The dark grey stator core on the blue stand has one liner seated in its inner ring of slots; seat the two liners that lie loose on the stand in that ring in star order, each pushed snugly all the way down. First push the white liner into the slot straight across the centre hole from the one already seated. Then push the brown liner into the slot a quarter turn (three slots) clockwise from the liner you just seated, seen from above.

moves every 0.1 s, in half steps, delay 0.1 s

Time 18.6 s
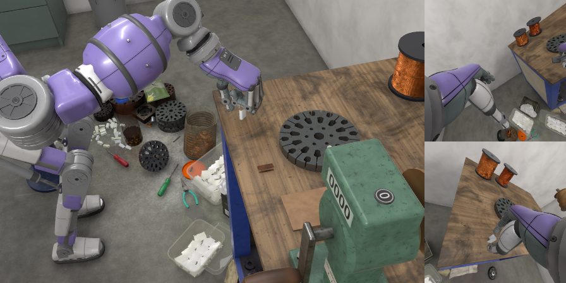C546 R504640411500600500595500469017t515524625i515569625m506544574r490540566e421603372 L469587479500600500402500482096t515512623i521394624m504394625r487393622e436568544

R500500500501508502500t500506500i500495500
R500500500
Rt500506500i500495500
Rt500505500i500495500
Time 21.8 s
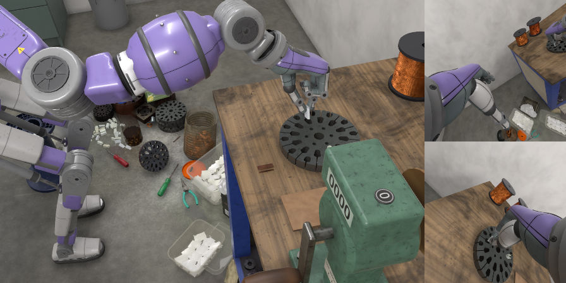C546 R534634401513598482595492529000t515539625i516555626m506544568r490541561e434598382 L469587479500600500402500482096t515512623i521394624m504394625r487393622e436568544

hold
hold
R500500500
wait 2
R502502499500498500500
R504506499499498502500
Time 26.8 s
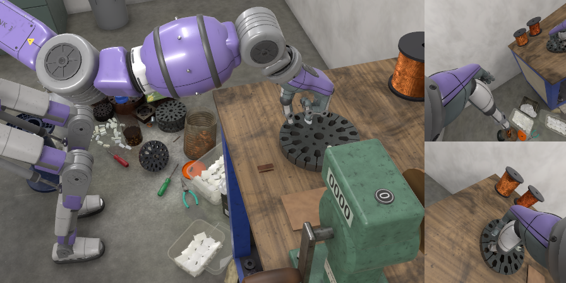C546 R531638399493600497596508528010t515528624i515563625m506543574r490540566e439595387 L469587479500600500402500482096t515512623i521394624m504394625r487393622e436568544

Ri499504501
hold
Ri499505501
R499506498
R499494498i499506501e501492496
R499480498501502502500e500484492
R499468496504512499500i499505501
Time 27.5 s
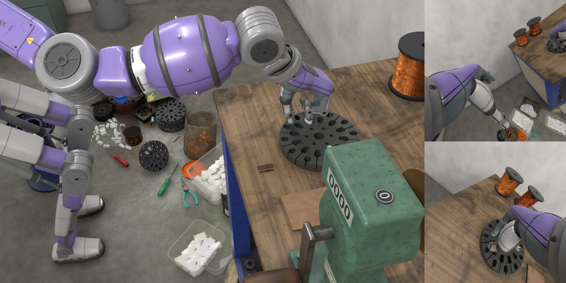C546 R531637399492600497596508528012t515528624i515568626m506543574r490540566e439594386 L469587479500600500402500482096t515512623i521394624m504394625r487393622e436568544

R494464495507524494500i500499500
R491470492508532493500i500497499
R490478488510532493500
R493488492507522494500i500498500
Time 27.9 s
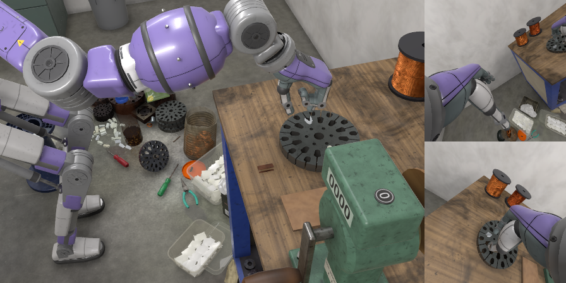C546 R530631398496600503599503511012t515528624i515566625m506543574r490540566e436594382 L469587479500600500402500482096t515512623i521394624m504394625r487393622e436568544

hold
hold
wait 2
Rt500496501i500506501
Rt500484502i499519502
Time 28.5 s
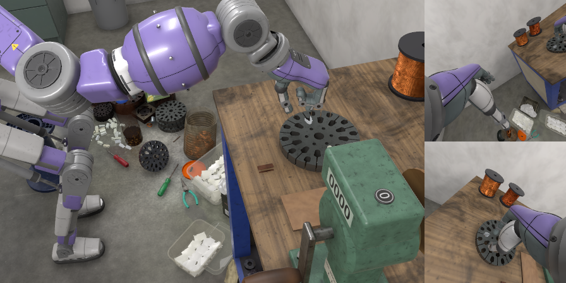C546 R530630397498600505600501505011t515528624i515566626m506543574r490540566e434594380 L469587479500600500402500482096t515512623i521394624m504394625r487393622e436568544

Rt500470501i500532500
Rt500466498i500532497
Rt500475497i501521496
hold
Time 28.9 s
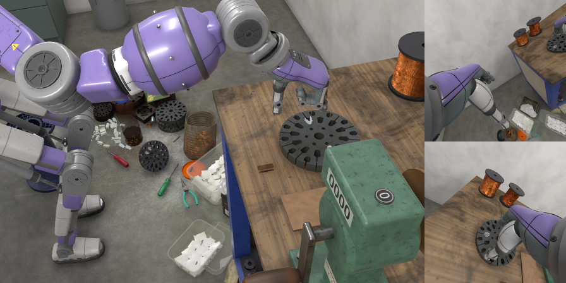C546 R530630397498600505600501505061t515496625i515600625m506543574r490540566e434594380 L469587479500600500402500482096t515512623i521394624m504394625r487393622e436568544

hold
hold
R494494493503514497500t500506501i500497501
R488488487508528493500t500512501i500492501
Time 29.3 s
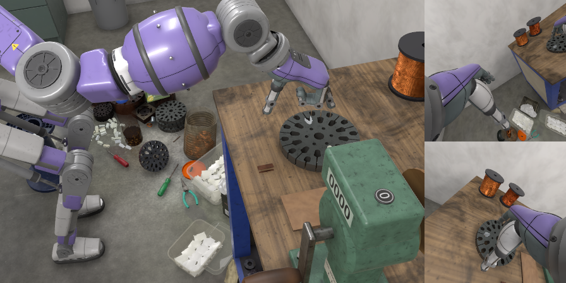C546 R530630397499600506600501504071t515489623i515605624m506543574r490540566e433594379 L469587479500600500402500482096t515512623i521394624m504394625r487393622e436568544

R482488482510536493500t500514500i500489501
R482490480510536493500t500512495i500488499
R481492478510536491500t500511489i500487491
R479494479510536491500t501512484i500486484
